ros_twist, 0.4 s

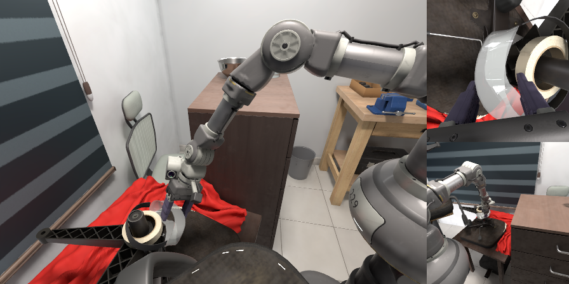R 662 35 906, 35 33 -88, 64 60 48, 59. Camera 426 416 1434, 21 -82 -53, -97 -22 -4

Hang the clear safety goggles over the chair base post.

twist: {linear: {x: -0.026, y: -0.024, z: 0.083}, angular: {x: 0.01, y: -0.02, z: 0.00}}
gripper: {position: 0.059}
